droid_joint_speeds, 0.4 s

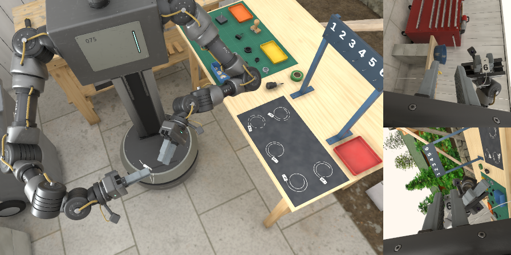R joints 62 24 -48 77 -60 37 -38, 572 -8 1130, -18 98 -9, -13 -11 -99, 12. L joints 33 36 -59 132 4 -48 -62, 519 54 1069, 77 -60 -19, -3 -34 94, 26. Torso joints 795. Camera 907 96 1916, -49 8 -87, 29 96 -7

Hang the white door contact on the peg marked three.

[0.00, 0.00, 0.00, 0.01, 0.00, 0.00, 0.00, 1.00, -0.58, -0.77, 0.37, 0.27, 0.79, -0.37, -0.97, 0.76, 0.000]
